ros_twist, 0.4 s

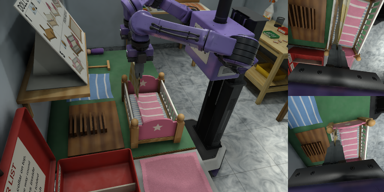R 513 43 301, 0 -1 -100, -100 5 0, 3. L 524 234 300, 0 -1 -100, -100 5 0, 3. Base. Camera 720 944 793, -23 -74 -63, -96 26 5

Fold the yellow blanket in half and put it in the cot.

right_twist: {linear: {x: 0.008, y: 0.076, z: -0.034}, angular: {x: 0.00, y: 0.00, z: 0.00}}
right_gripper: {position: 0.000}
left_twist: {linear: {x: 0.008, y: 0.075, z: -0.033}, angular: {x: 0.00, y: 0.00, z: 0.00}}
left_gripper: {position: 0.003}
cmd_vel: {linear: {x: 0.000, y: 0.000}, angular: {z: 0.000}}
